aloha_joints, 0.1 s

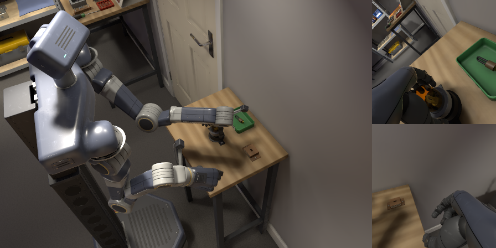R joints 46 -3 -10 139 28 -94 23, 379 -263 171, 33 47 -82, 82 -57 0, 20, tips 15 23 124, 15 72 125, 7 43 74, -10 40 66, -22 39 59. L joints -44 55 16 41 -46 -115 117, 511 0 51, 0 0 -100, 5 -100 0, 66, tips 15 -6 125, 21 -88 125, 4 -88 126, -13 -88 122, -28 -89 109. Torso joints 630. Base. Camera 171 -856 1197, 15 63 -76, 93 -35 -10
[-0.759, 0.963, 0.284, 0.714, -0.805, -2.002, 2.046, 0.69, 0.015, -0.006, 0.125, 0.021, -0.088, 0.125, 0.004, -0.088, 0.126, -0.013, -0.088, 0.122, -0.028, -0.089, 0.109, 0.805, -0.048, -0.168, 2.424, 0.494, -1.634, 0.402, 0.21, 0.015, 0.023, 0.124, 0.015, 0.072, 0.125, 0.007, 0.043, 0.074, -0.010, 0.040, 0.066, -0.022, 0.039, 0.059, 0.630, 0.000, 0.000, 0.000]

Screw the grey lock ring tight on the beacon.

[-0.759, 0.965, 0.286, 0.713, -0.804, -2.007, 2.053, 0.69, 0.015, -0.006, 0.125, 0.021, -0.088, 0.125, 0.004, -0.088, 0.126, -0.013, -0.088, 0.122, -0.028, -0.090, 0.109, 0.805, -0.048, -0.168, 2.424, 0.495, -1.635, 0.402, 0.21, 0.015, 0.023, 0.124, 0.015, 0.072, 0.125, 0.007, 0.043, 0.074, -0.010, 0.040, 0.066, -0.021, 0.039, 0.059, 0.630, 0.000, 0.000, 0.000]
